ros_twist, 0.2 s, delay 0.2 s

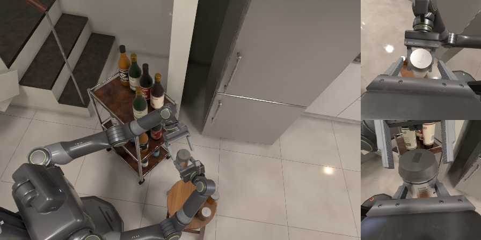R 632 -143 934, 12 87 -47, 99 -14 0, 65. L 633 -132 1002, -10 -76 -65, -99 14 0, 92. Camera 257 -437 2060, 38 36 -85, 79 -61 10

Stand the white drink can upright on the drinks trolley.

right_twist: {linear: {x: 0.000, y: 0.000, z: 0.000}, angular: {x: 0.00, y: 0.00, z: 0.00}}
right_gripper: {position: 0.055}
left_twist: {linear: {x: -0.003, y: -0.025, z: -0.019}, angular: {x: 0.00, y: 0.00, z: 0.00}}
left_gripper: {position: 0.082}
